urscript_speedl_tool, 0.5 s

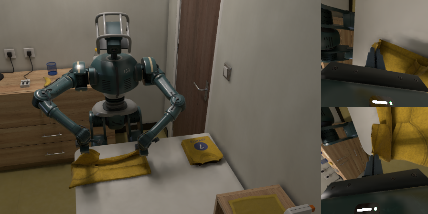R -390 1170 1468, -12 84 53, 18 55 -82, 2. L -79 1252 1570, -14 79 60, 20 62 -76, 3. Base. Camera 2077, 2 51 86, 100 -3 0

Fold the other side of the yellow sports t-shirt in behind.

speedl(in_tool([0.009, 0.109, -0.024, -0.01, 0.01, 0.04]), a=5) # right
rq_move(255) # right
speedl(in_tool([-0.001, 0.019, -0.003, 0.06, 0.00, 0.00]), a=5) # left
rq_move(250) # left
set_base([0.000, 0.000, 0.000])
